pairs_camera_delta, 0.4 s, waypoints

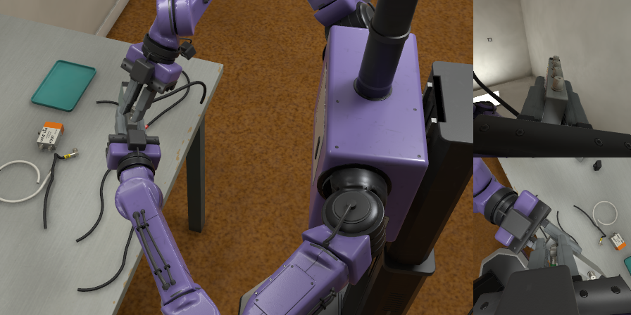R -197 -88 1207, -44 79 43, -82 -55 18, 18. L -215 -83 1264, -20 -76 61, -94 -3 -35, 24. Camera 2049, 4 -63 -78

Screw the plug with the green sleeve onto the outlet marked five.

R: position x=+3 y=+2 z=+1 rotation rx=+15.1 ry=-35.0 rz=-38.0 | L: position x=+1 y=+1 z=-2 rotation rx=+0.2 ry=+0.0 rz=+0.1 grip=-24
